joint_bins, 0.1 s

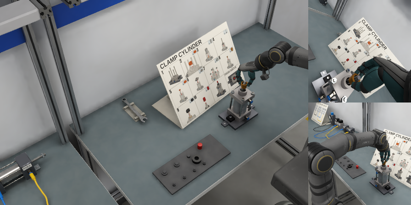R joints -24 -9 -14 110 2 43 -6, 459 81 197, -3 0 -100, 97 25 -3, 18, tips 11 23 104, 20 54 106, 5 53 105. Torso joints 511. Base. Camera -191 990 1220, 56 -40 -72, -61 -79 -3

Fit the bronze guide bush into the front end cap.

128 129 128 128 127 128 129 9 128 128 128 128 128 128 128 128 128 128 128 128 128
